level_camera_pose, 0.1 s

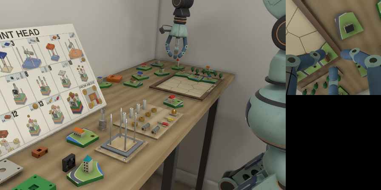R 176 272 1268, -2 100 1, 10 0 99, 32, tips 0 -24 147, 21 12 147, -21 12 147. Base. Camera 380, 2 36 93, 100 -7 0
R544568567498600501510500599032t500500500i500500500m500500500 B500500500

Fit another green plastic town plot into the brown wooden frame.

R535568571498600501479499598032i501500500
